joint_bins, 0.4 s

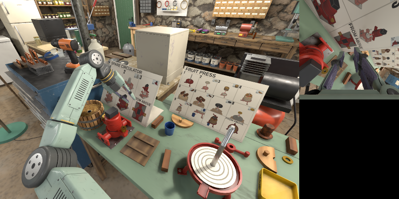R joints -81 83 55 81 81 100 -45, 704 339 188, 39 -35 -85, 58 -63 52, 27. Torso joints 598. Base. Camera 238 33 564, 75 31 -58, 38 -92 0

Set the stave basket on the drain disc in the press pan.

131 150 152 99 156 131 149 63 126 128 128 128
